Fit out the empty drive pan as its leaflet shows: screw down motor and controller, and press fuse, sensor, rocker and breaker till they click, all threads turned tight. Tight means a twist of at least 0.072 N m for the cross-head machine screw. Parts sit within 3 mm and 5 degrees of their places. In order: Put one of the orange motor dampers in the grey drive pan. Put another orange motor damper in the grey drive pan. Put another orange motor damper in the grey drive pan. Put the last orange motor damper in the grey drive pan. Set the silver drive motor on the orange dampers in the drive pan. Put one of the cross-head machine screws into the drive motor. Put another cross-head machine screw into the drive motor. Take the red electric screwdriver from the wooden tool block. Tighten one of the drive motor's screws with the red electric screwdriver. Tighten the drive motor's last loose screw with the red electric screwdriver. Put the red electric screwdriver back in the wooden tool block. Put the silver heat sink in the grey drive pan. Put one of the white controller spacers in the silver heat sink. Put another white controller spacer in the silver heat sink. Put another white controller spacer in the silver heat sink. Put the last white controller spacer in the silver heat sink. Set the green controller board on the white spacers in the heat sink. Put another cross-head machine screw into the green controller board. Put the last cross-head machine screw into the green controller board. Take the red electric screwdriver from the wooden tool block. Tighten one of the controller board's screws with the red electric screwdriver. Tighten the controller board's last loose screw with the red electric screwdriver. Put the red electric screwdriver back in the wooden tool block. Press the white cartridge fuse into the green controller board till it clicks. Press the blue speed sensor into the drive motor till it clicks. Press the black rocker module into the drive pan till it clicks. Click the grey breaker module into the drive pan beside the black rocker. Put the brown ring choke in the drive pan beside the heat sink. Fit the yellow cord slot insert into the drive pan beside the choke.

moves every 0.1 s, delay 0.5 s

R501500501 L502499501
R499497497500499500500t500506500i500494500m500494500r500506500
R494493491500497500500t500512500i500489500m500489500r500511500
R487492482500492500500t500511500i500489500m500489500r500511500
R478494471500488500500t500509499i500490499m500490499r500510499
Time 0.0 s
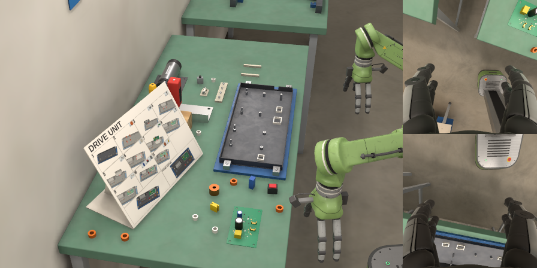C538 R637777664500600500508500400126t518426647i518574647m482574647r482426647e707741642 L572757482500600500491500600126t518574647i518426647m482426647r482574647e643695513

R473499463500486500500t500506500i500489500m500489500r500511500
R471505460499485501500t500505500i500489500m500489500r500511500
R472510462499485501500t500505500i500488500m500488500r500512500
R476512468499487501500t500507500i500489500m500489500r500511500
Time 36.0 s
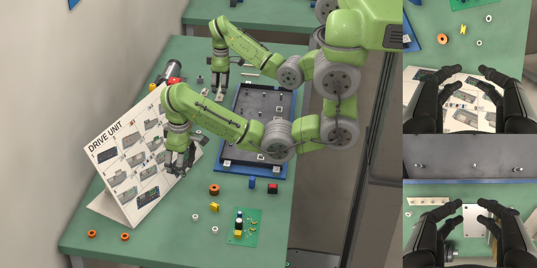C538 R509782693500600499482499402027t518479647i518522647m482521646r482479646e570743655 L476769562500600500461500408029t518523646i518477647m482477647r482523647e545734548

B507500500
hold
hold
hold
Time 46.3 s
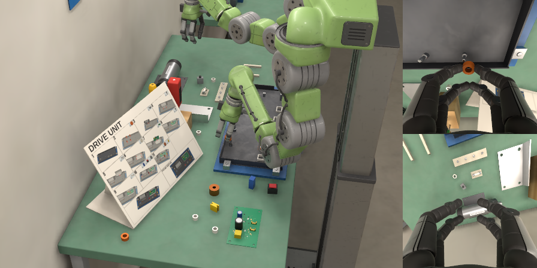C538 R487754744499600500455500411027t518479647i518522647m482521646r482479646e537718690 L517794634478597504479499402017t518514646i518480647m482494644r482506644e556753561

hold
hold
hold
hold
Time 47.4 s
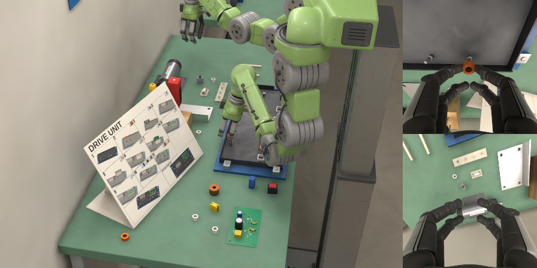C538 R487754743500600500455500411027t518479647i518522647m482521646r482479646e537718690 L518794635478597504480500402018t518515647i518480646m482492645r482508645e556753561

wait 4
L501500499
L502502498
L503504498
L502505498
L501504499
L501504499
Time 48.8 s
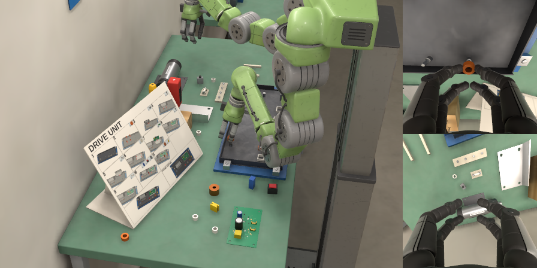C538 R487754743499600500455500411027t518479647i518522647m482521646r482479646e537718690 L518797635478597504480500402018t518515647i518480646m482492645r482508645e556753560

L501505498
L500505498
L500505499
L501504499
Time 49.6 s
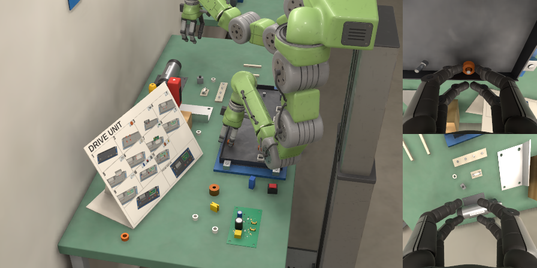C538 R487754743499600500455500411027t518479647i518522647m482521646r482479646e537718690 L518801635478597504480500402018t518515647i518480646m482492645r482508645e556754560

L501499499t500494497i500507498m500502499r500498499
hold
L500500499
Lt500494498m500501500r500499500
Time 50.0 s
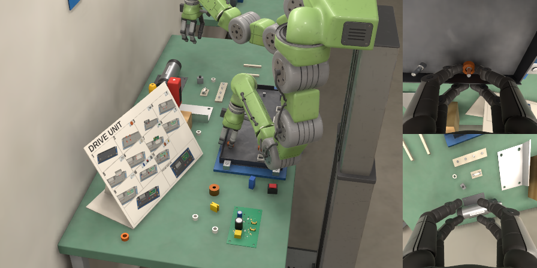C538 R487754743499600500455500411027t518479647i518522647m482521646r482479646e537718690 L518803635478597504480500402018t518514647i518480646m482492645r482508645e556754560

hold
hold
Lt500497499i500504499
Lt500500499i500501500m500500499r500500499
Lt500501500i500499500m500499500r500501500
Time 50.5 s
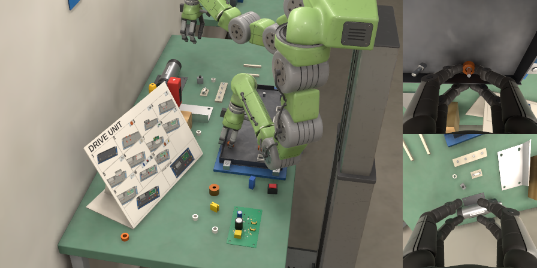C538 R487754743499600500455500411027t518479647i518522647m482521646r482479646e537718690 L518803635478597504480500402018t518514646i518480646m482493644r482507644e556754559

Lt500501500i500498500m500498500r500502500
Lt500502500i500497500m500497500r500503500
Lt500503500i500496500m500496500r500504500
Lt500505500i500494500m500491501r500509501
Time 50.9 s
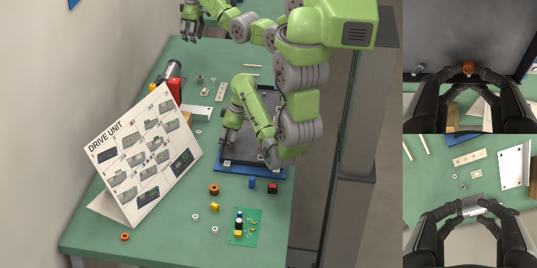C538 R487754743499600500455500411027t518479647i518522647m482521646r482479646e537718690 L518803635478597504480500402019t518515646i518480646m482493644r482507644e556754559

Li500494500m500490502r500510502
Li500495500m500492502r500508502
Li500496500m500495501r500505501
Lm500497501r500503501
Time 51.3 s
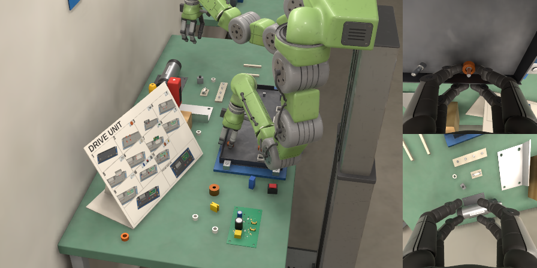C538 R487754743499600500455500411027t518479647i518522647m482521646r482479646e537718690 L518803635478597504480500402023t518517646i518478646m482490644r482509644e556754559

hold
Li500503500
hold
Li500504500
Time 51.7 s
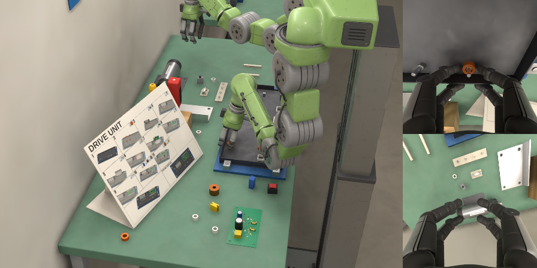C538 R487754743499600500455500411027t518479647i518522647m482521646r482479646e537718690 L518803635478597504480500402033t518521646i518472646m482481646r482519646e556754559

L501496499i500504500
L501489499i500504500
L499481497t500502500i500502500m500498500r500502500
L497473493500501500500
L490473483499502499500
L479479468499503498500
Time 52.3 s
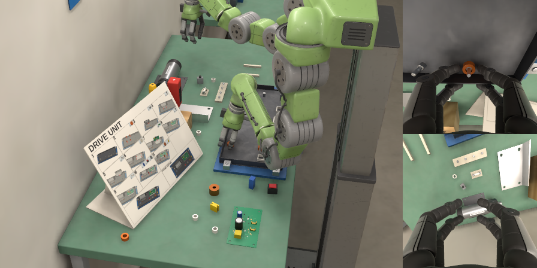C538 R487754743499600500455500411027t518479647i518522647m482521646r482479646e537718690 L518803635478597504480500402031t518521646i518474646m482479647r482521647e556754560

L472487458499503497500
L469492455499503497500
L468496454499504498500
L469498454499504498500
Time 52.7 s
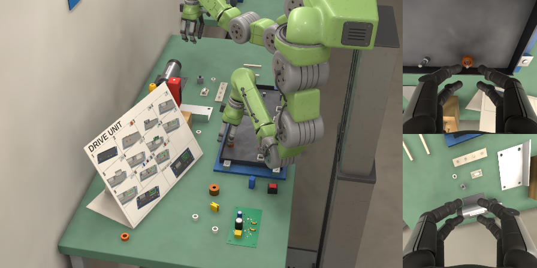C538 R487754744499600500455499411027t518479647i518522647m482521646r482479646e537718690 L516792631478598505479500402030t518523647i518477646m482477647r482523647e556753559

L469499454498504498500
L469499454498504498500
L469500454498504499500
L469500454498504499500
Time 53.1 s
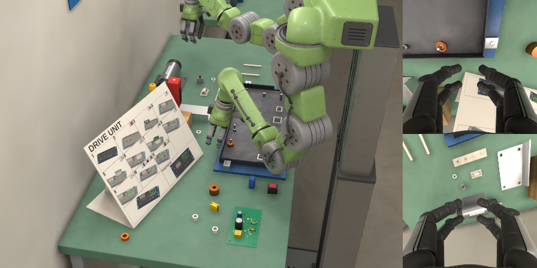C538 R487754743500600500455500411027t518479647i518522647m482521646r482479646e537718690 L505788615483598505474501403030t518523647i518477646m482477647r482523647e557752551

L468501453498504498500
L468501453498504498500
L468501453498504498500
L468501454498504498500
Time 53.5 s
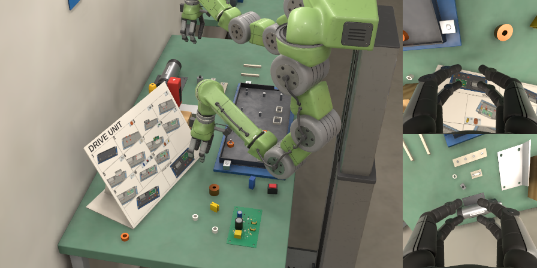C538 R487754743499600500455500411027t518479647i518522647m482521646r482479646e537718690 L491788596487599505468501405030t518523647i518477646m482477647r482523647e558751548

L469502453498504498500
L469502453498504498500
L468503454498504499500
L468504454498504499500
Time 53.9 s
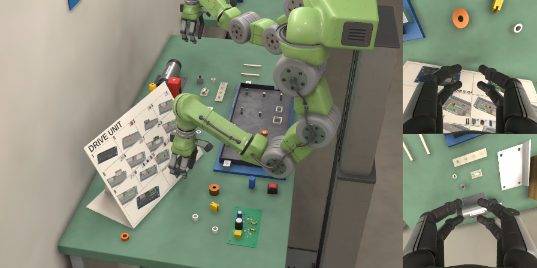C538 R487754743499600500455500411027t518479647i518522647m482521646r482479646e537718690 L478789576491599504462501408030t518523647i518477646m482477647r482523647e552749548

L469504453498504498500
L469505453498504498500
L471507456498503499500
L474508461498503499500
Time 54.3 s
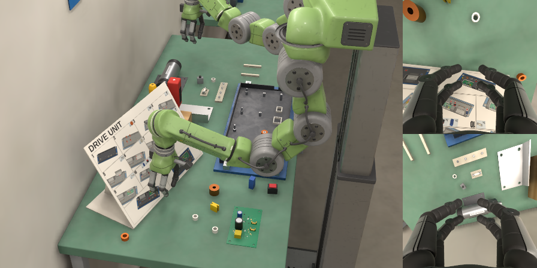C538 R487754743499600500455500411027t518479647i518522647m482521646r482479646e537718690 L462790554495600503456501410030t518523647i518477646m482477647r482523647e540747547

L480508469
L487506480499502500500
L493503489
hold
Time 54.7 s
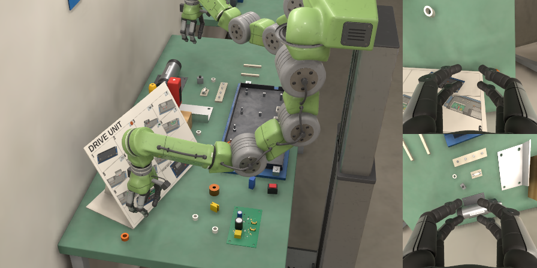C538 R487754743499600500455500411027t518479647i518522647m482521646r482479646e537718690 L450792537499600502451501413030t518523647i518477646m482477647r482523647e525742542

hold
L501500499
L501500499
hold
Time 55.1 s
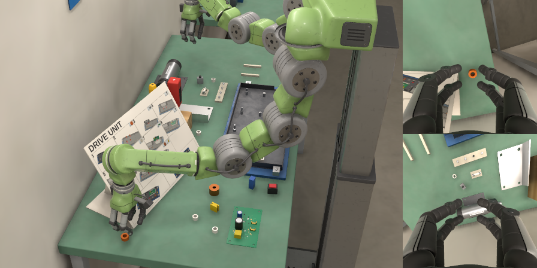C538 R487754743499600500455500411027t518479647i518522647m482521646r482479646e537718690 L442795525501600500448501415030t518523647i518477646m482477647r482523647e518740538

hold
L501508499
L501517499
L501522500
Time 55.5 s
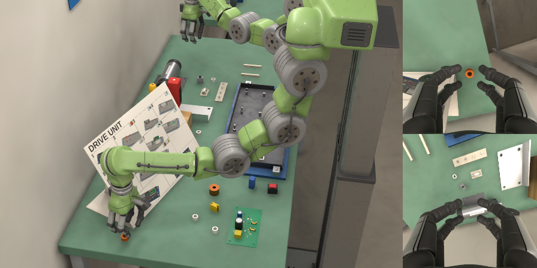C538 R487754743499600500455500411027t518479647i518522647m482521646r482479646e537718690 L442795525500600500448500415030t518523647i518477646m482477647r482523647e518740538

L501523499
L501519499
L501512499
L501505500
L501501500
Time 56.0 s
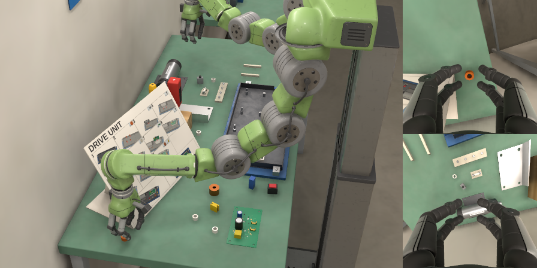C538 R487754743499600500455500411027t518479647i518522647m482521646r482479646e537718690 L442800525500600500448500415030t518523647i518477646m482477647r482523647e518741538

hold
hold
Lt500497500i500502501m500503500r500497500
Lt500495500i500504501m500505500r500495500
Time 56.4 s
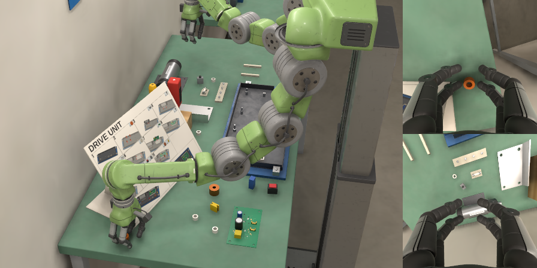C538 R487754743500600500455500411027t518479647i518522647m482521646r482479646e537718690 L442808525500600500448500415030t518523647i518477646m482477647r482523647e518743538

Li500504500m500505500r500495500
Lt500495500i500506500m500505500r500495500
Lt500495500i500506500m500505500r500495500
Lt500495500i500505500m500501500r500499500
Lt500495500i500506499
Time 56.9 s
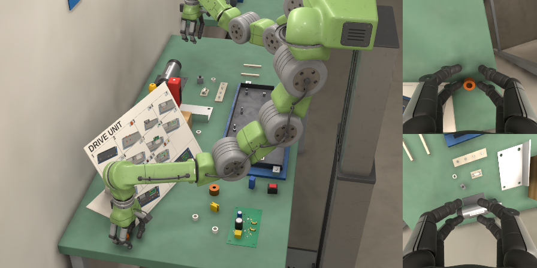C538 R487754743500600500455500411027t518479647i518522647m482521646r482479646e537718690 L442808525500600500448500415026t518521646i518478647m482479647r482521647e518743538

Lt500499500i500502499m500503499r500497499
Lt500498499i500505498m500509497r500491497
Lt500495497i500509496m500514495r500486495
Lt500493496i500511495m500516494r500484494
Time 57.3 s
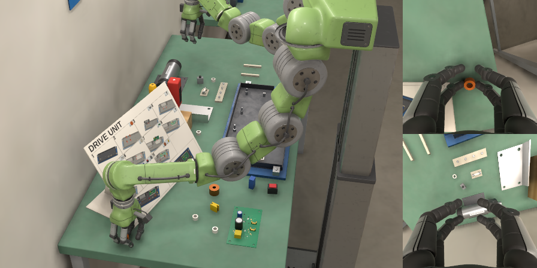C538 R487754743499600500455500411027t518479647i518522647m482521646r482479646e537718690 L442808525500600500448500415014t518514646i518485647m482482647r482518647e518743538

hold
Lt500497499i500504498
Lt500504502i500495502m500506498r500494498
hold
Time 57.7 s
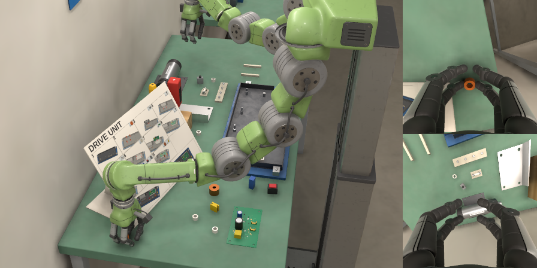C538 R487754743500600500455500411027t518479647i518522647m482521646r482479646e537718690 L442808525500600500448500415004t518511645i518491645m482483647r482517647e518743538

Lt500503501i500496502
Lt500498499i500503499m500511496r500489496
Lt500494498i500508497m500515494r500485494
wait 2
Lt500501500i500500501m500511497r500489497
